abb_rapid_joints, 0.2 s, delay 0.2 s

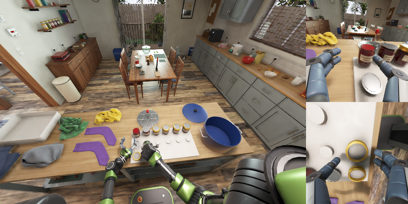R joints -40 -7 98 -26 -59 -138, 408 -1 934, 0 0 -100, -100 -8 0, 82, tips 0 -50 145, 12 49 147, -12 48 147. L joints 7 -15 79 102 -56 -23, 517 151 978, 98 -13 -14, -13 -99 0, 76, tips 0 47 145, 12 -46 146, -12 -46 146. Torso joints 826. Base. Camera 112 -9 1834, 70 -8 -71, -11 -99 0
T_ROB_R: MoveAbsJ [-39.9,-7.0,97.7,-26.0,-59.1,-137.5], vmax, fine, tool0;
T_ROB_R: g_MoveTo 81.5;
T_ROB_R: Set_thumb [0.0,-50.1,145.2];
T_ROB_R: Set_index [11.5,48.9,146.6];
T_ROB_R: Set_middle [-11.5,48.3,146.9];
T_ROB_L: MoveAbsJ [7.1,-15.2,78.6,101.5,-55.8,-23.3], vmax, fine, tool0;
T_ROB_L: g_MoveTo 76.3;
T_ROB_L: Set_thumb [0.0,47.2,145.4];
T_ROB_L: Set_index [11.5,-46.1,146.4];
T_ROB_L: Set_middle [-11.5,-46.4,146.2];
Set_torso [826.1];
Set_base [0.0,0.0,0.0];

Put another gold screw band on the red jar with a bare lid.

T_ROB_R: MoveAbsJ [-39.8,-7.2,96.8,-25.4,-57.6,-138.3], vmax, fine, tool0;
T_ROB_R: g_MoveTo 82.1;
T_ROB_R: Set_thumb [0.0,-50.3,145.2];
T_ROB_R: Set_index [11.5,49.2,146.5];
T_ROB_L: g_MoveTo 76.7;
T_ROB_L: Set_thumb [0.0,47.4,145.4];
T_ROB_L: Set_index [11.5,-46.2,146.3];
T_ROB_L: Set_middle [-11.5,-46.5,146.1];
Set_base [0.0,-0.1,0.0];
